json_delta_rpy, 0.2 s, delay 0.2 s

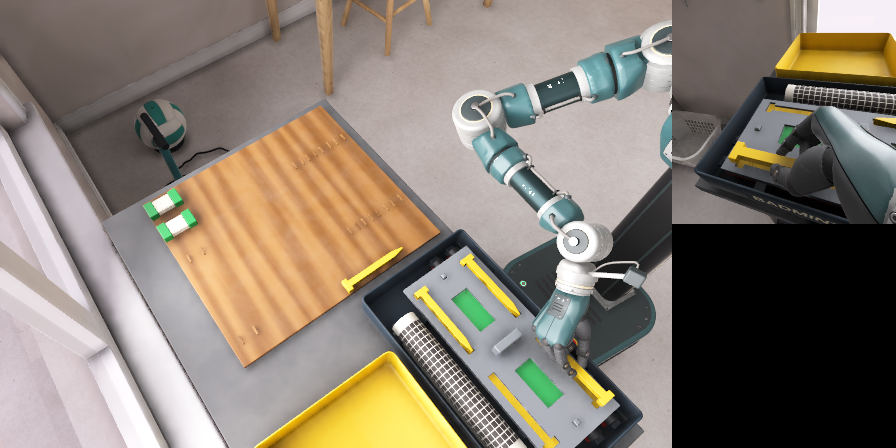R 458 187 78, -9 65 -75, 99 14 0, 2, tips 16 34 124, 16 59 125, 6 45 62, -10 43 56, -22 42 51. Base. Camera 919 213 1005, -21 -45 -87, -88 46 -3

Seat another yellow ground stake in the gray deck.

{"arm": {"position": {"x": 0.2, "y": 0.3, "z": -4.5}, "rotation": {"roll": -0.2, "pitch": -0.1, "yaw": -0.3}, "grip": 0.00}}
